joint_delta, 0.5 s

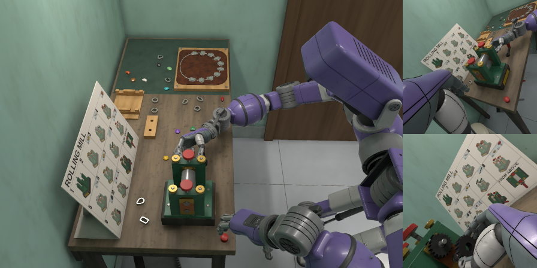R joints 65 38 -41 85 135 -24 1, 609 -63 99, 2 100 -3, 100 -2 0, 34, tips 15 22 124, 25 71 125, 6 71 125, -10 42 56. L joints 133 84 -72 113 107 -78 -7, 448 310 273, 0 0 -100, -77 64 0, 96, tips 15 12 123, 21 -106 124, 4 -106 125, -13 -107 122. Torso joints 317. Base. Camera 539 722 1095, 2 -67 -74, -100 -3 -1

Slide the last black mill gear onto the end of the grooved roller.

R478486529493513488480485t503529491i498485496m499485495r500499501 L500499500500500500500500 B500500500
